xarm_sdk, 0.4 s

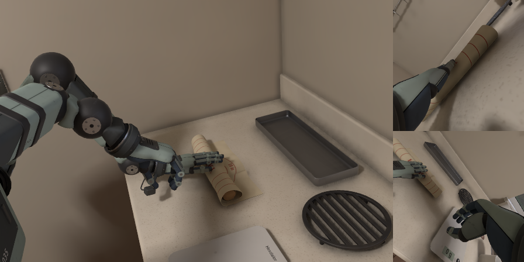R 461 -30 171, 0 0 -100, 100 1 0, 20, tips 13 23 104, 18 55 105, 3 55 105, -10 56 102. L 570 182 -11, 47 -1 -88, -88 -2 -47, 25, tips 46 -87 63, 23 -121 81, 4 -129 86, -15 -123 81. Base. Camera 437 -642 609, 15 86 -48, 96 -24 -13
right.set_servo_cartesian([461.4, -30.4, 170.9, -179.9, 0.1, 90.5])
right.set_gripper_position(209)
right.move_thumb(12.8, 22.8, 104.2)
right.move_index(17.5, 55.2, 105.3)
right.move_middle(3.3, 55.3, 105.0)
right.move_ring(-10.5, 56.1, 102.1)
left.set_servo_cartesian([570.2, 182.0, -10.6, -151.8, -0.7, -89.4])
left.set_gripper_position(265)
left.move_thumb(46.4, -87.1, 62.5)
left.move_index(22.5, -120.8, 81.0)
left.move_middle(3.8, -128.8, 86.0)
left.move_ring(-15.0, -122.6, 81.2)
base.move(0.0, 0.0, 0.0)

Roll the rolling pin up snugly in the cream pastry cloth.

right.set_servo_cartesian([460.9, -30.5, 171.0, -179.9, 0.1, 90.5])
right.set_gripper_position(213)
right.move_thumb(12.8, 22.8, 104.1)
right.move_index(17.6, 55.8, 105.0)
right.move_middle(3.3, 55.2, 105.1)
right.move_ring(-10.1, 55.6, 101.6)
left.set_servo_cartesian([649.2, 182.5, -10.9, -152.0, -0.8, -89.4])
left.set_gripper_position(263)
left.move_thumb(46.7, -87.0, 62.7)
left.move_index(22.5, -119.9, 82.0)
left.move_middle(3.7, -128.7, 86.0)
left.move_ring(-14.9, -122.1, 81.7)
base.move(0.1, 0.0, 0.0)
